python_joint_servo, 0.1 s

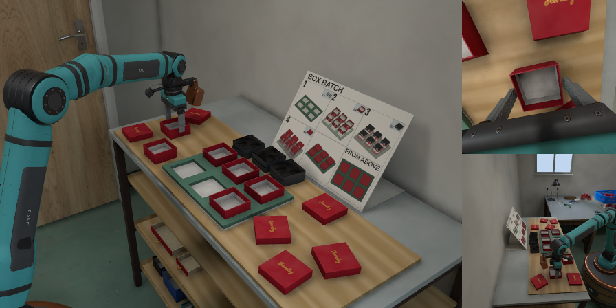R joints -41 21 83 0 77 28, 663 527 50, -1 0 -100, -23 97 0, 93. Camera 348 -932 780, 30 81 -50, 94 -34 0
arm.servo_j([-0.718, 0.362, 1.440, 0.004, 1.338, 0.482])
arm.gripper.move(0.093)

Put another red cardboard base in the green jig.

arm.servo_j([-0.718, 0.363, 1.449, 0.003, 1.328, 0.482])
